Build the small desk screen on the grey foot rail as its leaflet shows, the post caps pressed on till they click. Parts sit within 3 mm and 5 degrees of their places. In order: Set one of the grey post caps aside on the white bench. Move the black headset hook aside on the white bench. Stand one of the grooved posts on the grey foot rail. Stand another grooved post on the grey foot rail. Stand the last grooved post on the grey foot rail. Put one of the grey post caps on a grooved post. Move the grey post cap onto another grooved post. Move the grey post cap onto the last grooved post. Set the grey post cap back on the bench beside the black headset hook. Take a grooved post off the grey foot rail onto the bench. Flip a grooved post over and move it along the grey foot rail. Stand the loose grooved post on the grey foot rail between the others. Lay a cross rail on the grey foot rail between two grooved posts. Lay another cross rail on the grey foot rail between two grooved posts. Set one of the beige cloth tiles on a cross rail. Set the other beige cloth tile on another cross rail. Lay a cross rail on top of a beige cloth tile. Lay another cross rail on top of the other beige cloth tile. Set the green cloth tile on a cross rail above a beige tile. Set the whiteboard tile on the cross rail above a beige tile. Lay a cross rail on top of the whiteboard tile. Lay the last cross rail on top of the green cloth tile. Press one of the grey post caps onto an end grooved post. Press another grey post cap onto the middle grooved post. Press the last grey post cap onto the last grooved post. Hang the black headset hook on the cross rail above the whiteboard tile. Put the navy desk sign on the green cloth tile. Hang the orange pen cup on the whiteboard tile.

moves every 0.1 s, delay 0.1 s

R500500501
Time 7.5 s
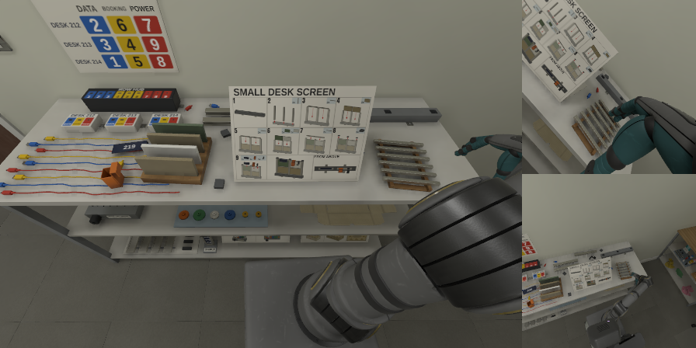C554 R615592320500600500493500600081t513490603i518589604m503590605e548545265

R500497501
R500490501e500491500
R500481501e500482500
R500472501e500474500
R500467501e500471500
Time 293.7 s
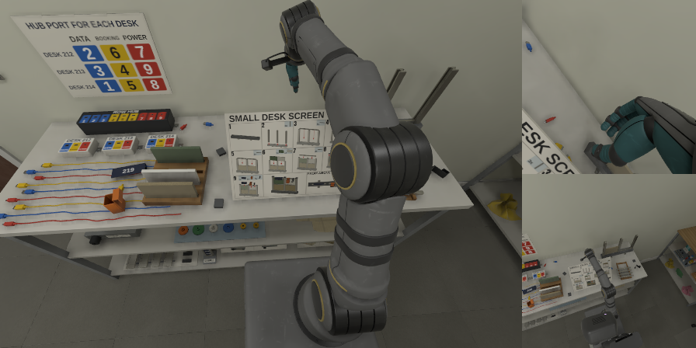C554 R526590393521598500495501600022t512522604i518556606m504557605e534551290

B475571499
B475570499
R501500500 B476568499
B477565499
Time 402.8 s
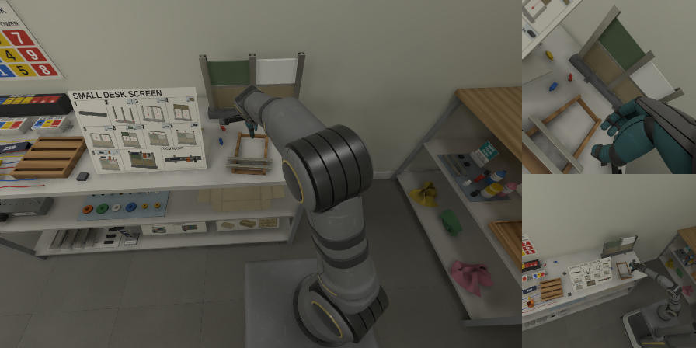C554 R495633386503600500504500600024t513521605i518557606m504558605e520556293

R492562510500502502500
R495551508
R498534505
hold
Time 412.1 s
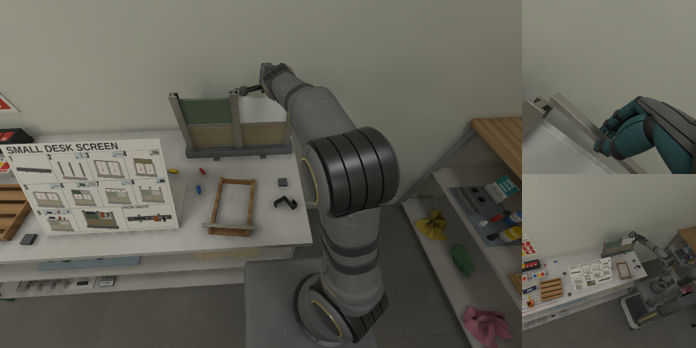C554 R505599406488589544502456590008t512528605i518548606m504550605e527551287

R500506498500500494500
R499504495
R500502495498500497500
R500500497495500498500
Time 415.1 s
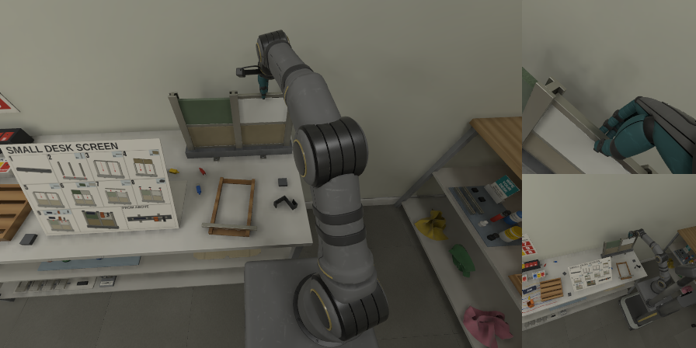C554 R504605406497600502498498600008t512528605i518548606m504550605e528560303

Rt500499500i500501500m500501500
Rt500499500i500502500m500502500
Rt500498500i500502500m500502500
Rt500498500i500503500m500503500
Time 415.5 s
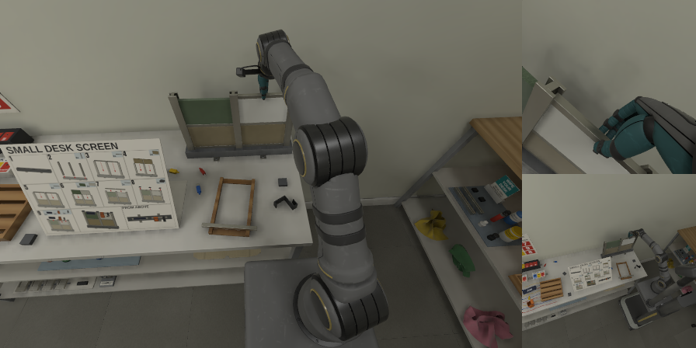C554 R504605406497600501498499600012t512526605i518550606m504551606e528560303

Rt500495500i500506500m500506500
Rt501494499i500508499m500507500
Rt501496499m500504500
Ri500503499
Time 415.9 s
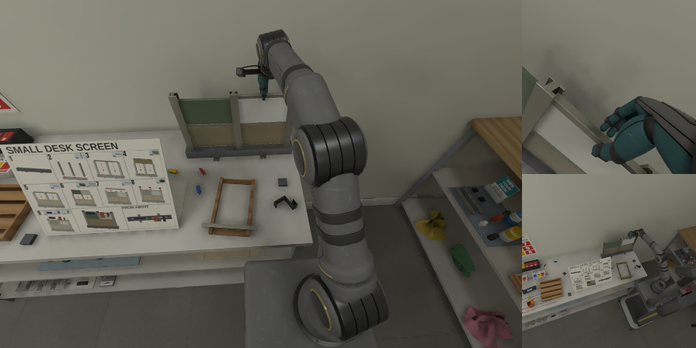C554 R504605406497600501498499600022t512522605i518556606m504557606e528560303

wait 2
R501497500
R501488500
R501477498
R500470491
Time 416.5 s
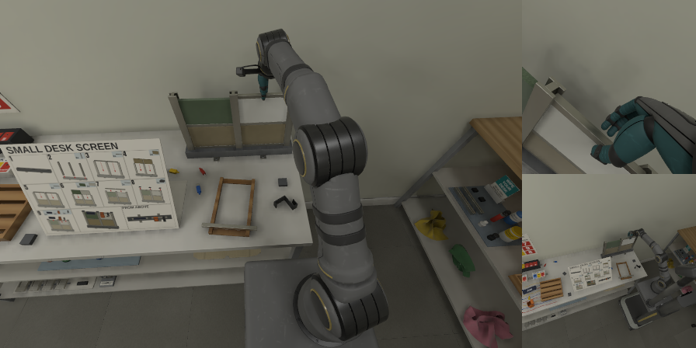C554 R504604406497600501498499600024t513521604i518557605m504558606e528560303

R498469481
R494472465500501499500
R490479451
R485493444500502499500
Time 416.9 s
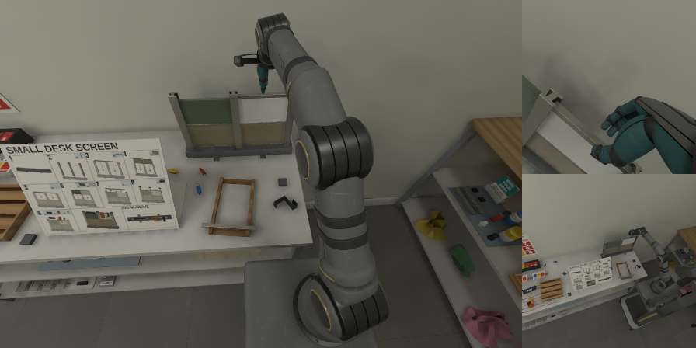C554 R504596402497600501499499600024t513521604i518558605m504558606e528557299

R481508445
R480522457499502499500
R481528472499502499500
R487523485
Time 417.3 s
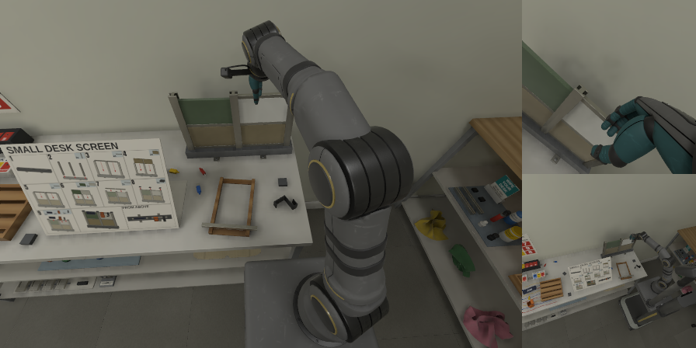C554 R498597384498600502501498600024t513521604i518558605m504558606e530549284

R493514494
hold
hold
hold
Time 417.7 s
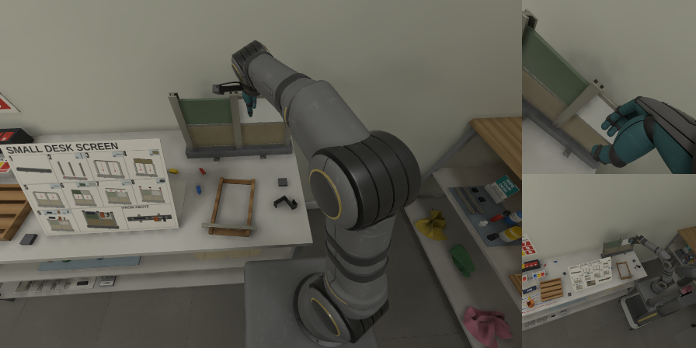C554 R495601382499600501502499600024t513521604i518558605m504558606e530549283

hold
B497500500
B488502500
B475503500
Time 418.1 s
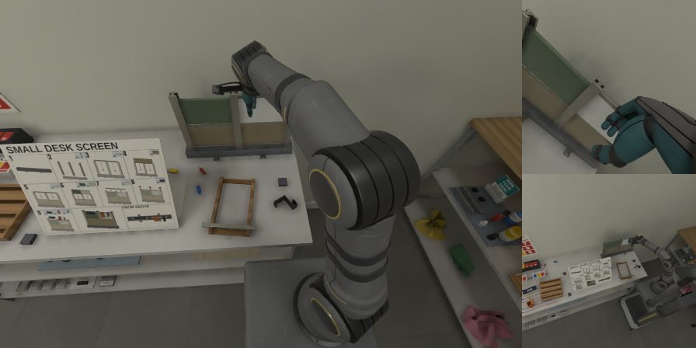C554 R495602381499600501502499600024t513521604i518558605m504558606e529549282

B461505500
B450506500
B442508500
B437508500
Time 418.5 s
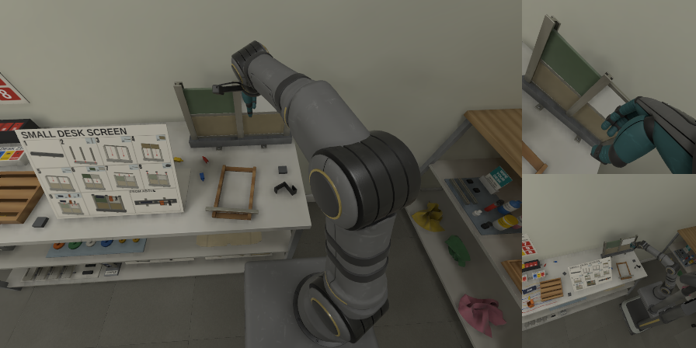C554 R495602381499600501502499600024t513521604i518558605m504558606e529549283

B435509500
B437508500
B442508500
B449506500
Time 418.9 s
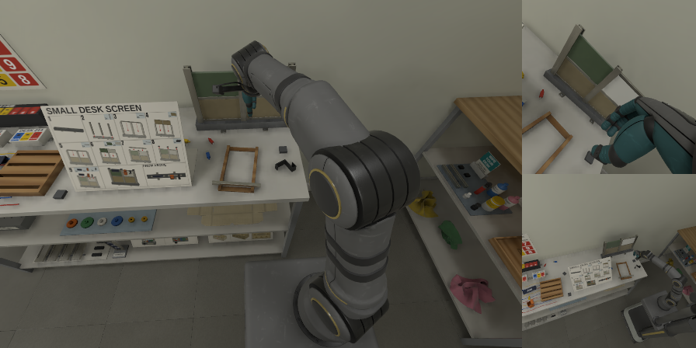C554 R495601382499600501502499600024t513521604i518558605m504558606e530549284

B460505500
B473504500
B487502500
hold
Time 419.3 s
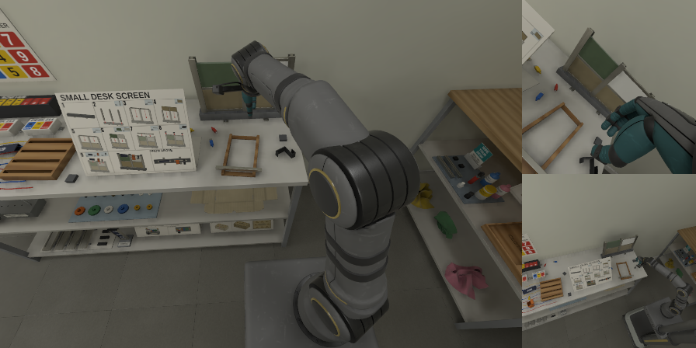C554 R495601382499600501502499600024t513521604i518558605m504558606e530549284

hold
hold
hold
R497512497
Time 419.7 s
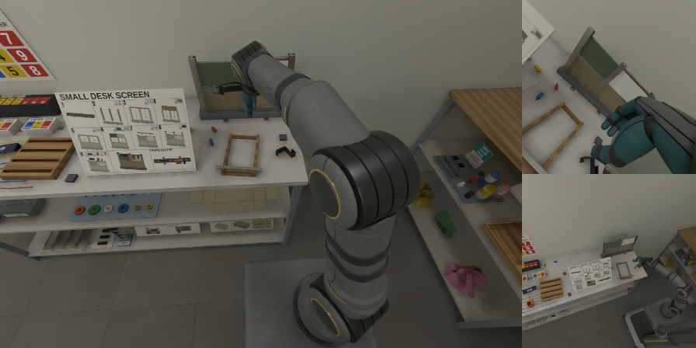C554 R495601382499600501502499600024t513521604i518558605m504558606e530549283

R492526495499501500500
R487542495
R484553497499502500500
R483561500
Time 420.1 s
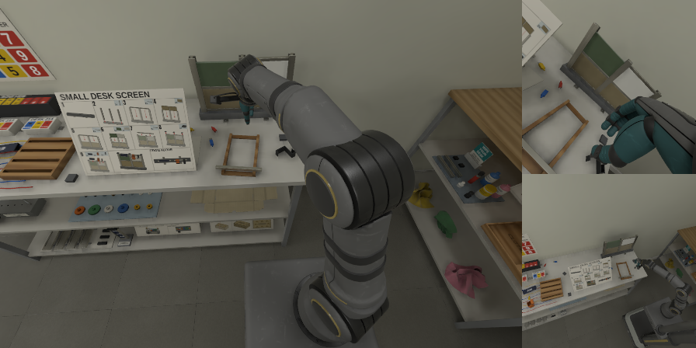C554 R492612380499600500503500600024t513521604i518558605m504557606e528550284

R482565501
R483566502500501500500
R483566501500501500500
R485566499
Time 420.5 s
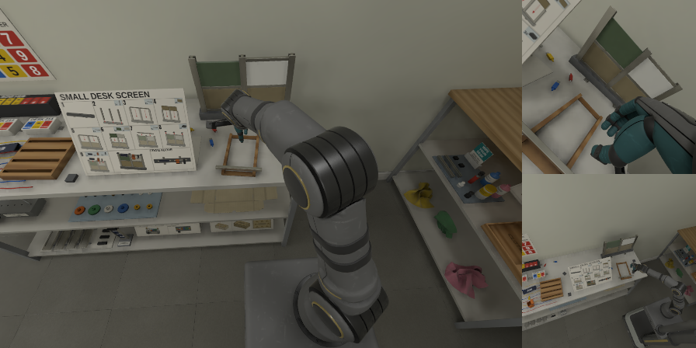C554 R487629381499600500504500600024t513521604i518558605m504557606e523553288

R486564497500502500500
R488557495
R490547494
R494531495
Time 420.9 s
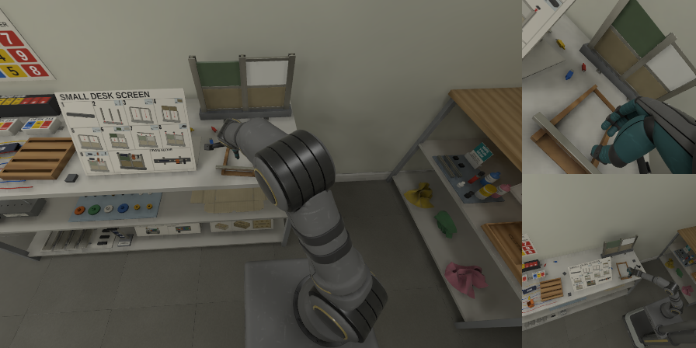C554 R482650379500600500506500600024t513521604i518558605m504557606e512560294

hold
hold
hold
hold
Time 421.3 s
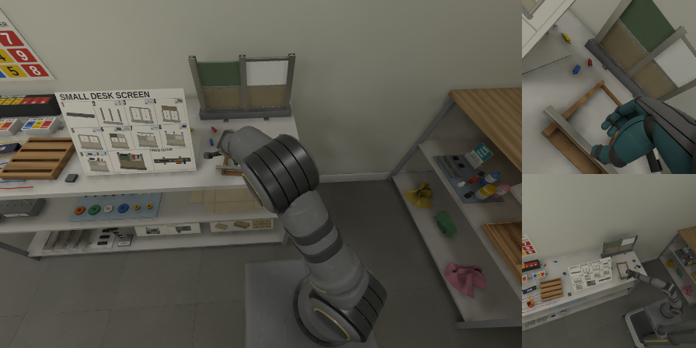C554 R481654379500600500506500600024t513521604i518558605m504557606e510562294

hold
R501510501500500499500
R501520501
R501528501
R501529501
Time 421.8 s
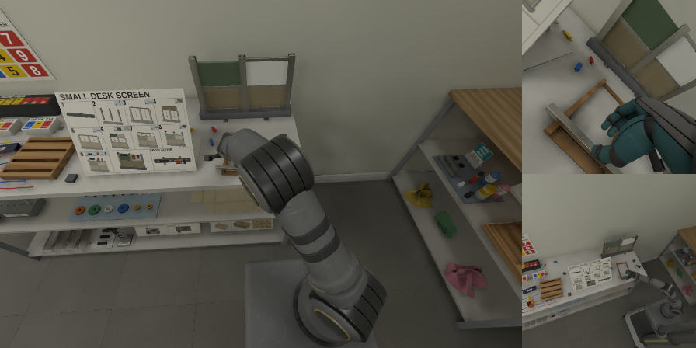C554 R481659379501600500506500600024t513521604i518558605m504557606e507564296

R501525500
R501520500
R501513500
hold
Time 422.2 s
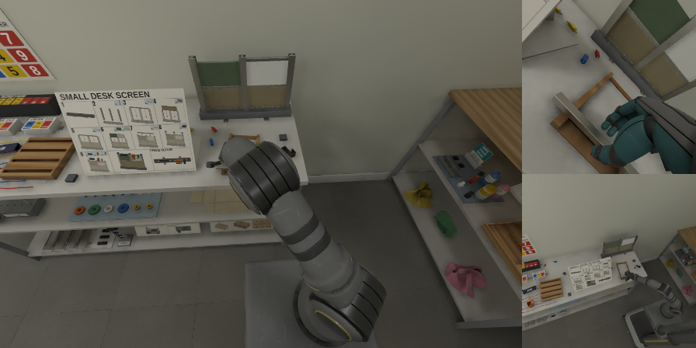C554 R481666379501600500506500600024t513521604i518558605m504557606e504568297

hold
Rt500504500i500498500m500496500
Rt500506500i500496500m500494500
Ri500496500
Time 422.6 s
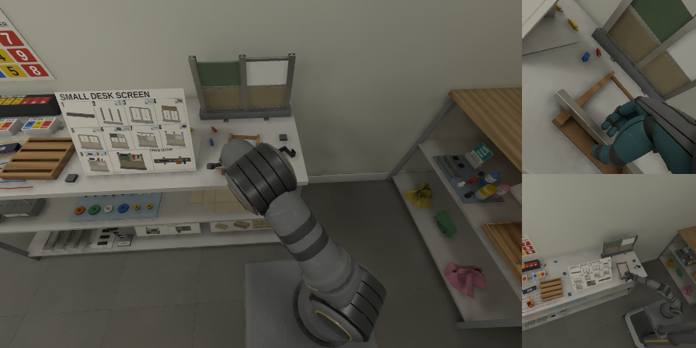C554 R481667379501600500506500600019t513523604i518556605m504555606e503569297

Rt500505500i500496500m500494499
Rt500504500i500496500m500494500
Rt500504500i500496500m500494500
Rt500499500i500495500m500500499
